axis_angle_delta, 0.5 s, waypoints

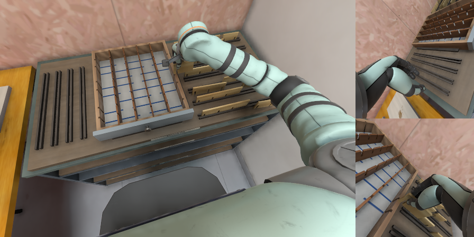R 543 -151 154, 4 -1 -100, 100 -2 4, 1, tips 13 32 104, 18 45 106, 3 46 104. L 404 391 227, 0 0 -100, -90 43 0, 25, tips 13 -20 104, 18 -58 105, 3 -58 105. Base. Camera 123 -18 587, 42 -15 -89, -27 -96 4

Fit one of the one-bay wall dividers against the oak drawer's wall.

right position: -1.8 6.5 -1.9; rotation: 0.62 -0.20 0.76 0.6; gripper: 0.0; thumb: 0.3 1.8 -0.7; index: 0.0 -1.2 -0.4; middle: 0.1 -0.5 -0.2
left position: 0.0 0.0 0.0; gripper: 2.6; thumb: 0.0 0.0 0.0; index: 0.0 0.0 0.0; middle: 0.0 0.0 0.0
base: 0.0 0.0 0.0
